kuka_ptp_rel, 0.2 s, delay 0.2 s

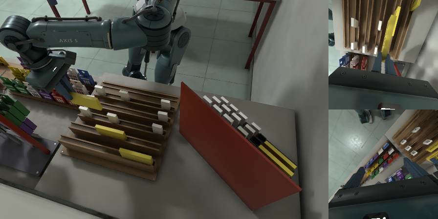R joints 114 9 -89 85 -67 97 -103, 416 25 374, 0 0 -100, 0 100 0, 110. L joints 84 41 -78 78 80 -104 -24, 534 289 216, -7 12 -99, 85 52 0, 10. Torso joints 445. Base. Camera 548 776 695, -33 -44 -84, -76 65 -4

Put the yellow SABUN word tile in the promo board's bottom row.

R: PTP_REL {A1 0.16, A2 -0.09, A3 0.10, A4 -0.29, A5 0.14, A6 0.22, A7 -0.13}
L: PTP_REL {A1 1.47, A2 8.01, A3 -0.12, A4 10.31, A5 3.27, A6 -1.19, A7 0.47}
L: GRIP(0.0)
SET_torso({t1 -2.1})
